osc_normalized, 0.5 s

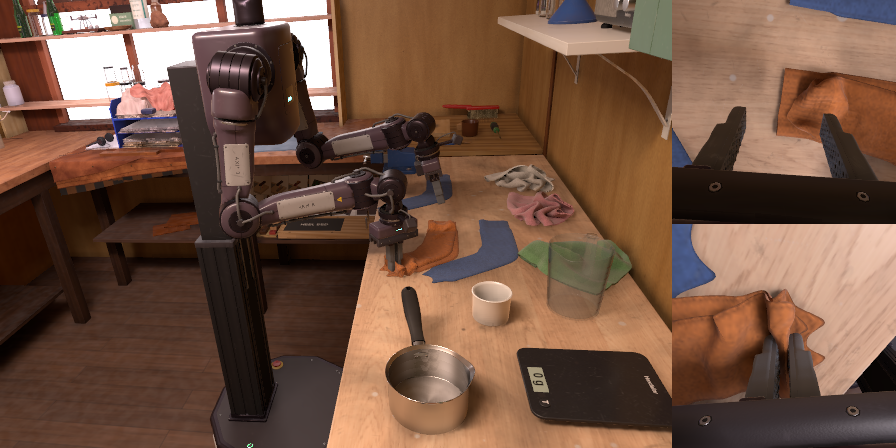R 385 -168 895, 0 0 -100, -85 -53 0, 7. L 514 105 970, 26 0 -97, 0 -100 0, 60. Base. Camera 414 -1257 1514, -14 90 -42, 99 12 -7

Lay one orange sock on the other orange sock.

[0.024, 0.014, 0.166, 0.000, -0.005, -0.001, 0.93, 0.002, -0.001, -0.001, 0.000, 0.000, 0.000, -0.08, 0.000, 0.000, 0.000]
